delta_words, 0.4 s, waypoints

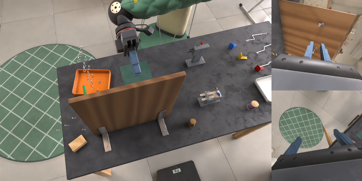R -259 550 835, 0 100 0, 87 0 -50, 110. L -3 521 336, 25 35 -91, 9 -94 -33, 24. Camera 1576, -1 89 45, 100 1 0

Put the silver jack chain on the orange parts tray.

R right 0 tipaway 0 L right 17 down 21 near 58 tipaway 0
